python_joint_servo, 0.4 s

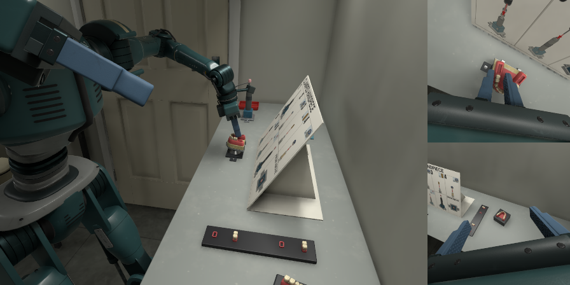R joints 76 55 -29 134 -100 90 25, 412 -164 420, 71 43 -56, 62 -75 21, 110. L joints 96 103 -113 122 -112 65 50, 330 473 78, 25 11 -96, 43 -90 1, 19. Torso joints 441. Base. Camera 603 -406 504, -34 82 -45, 93 38 -1
right.servo_j([1.323, 0.956, -0.509, 2.338, -1.748, 1.566, 0.431])
right.gripper.move(0.110)
left.servo_j([1.673, 1.797, -1.969, 2.133, -1.963, 1.142, 0.877])
left.gripper.move(0.019)
torso.move(0.441)
base.move(0.000, 0.000, 0.000)

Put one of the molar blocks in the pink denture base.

left.servo_j([1.689, 1.799, -1.903, 2.153, -1.908, 1.217, 0.812])
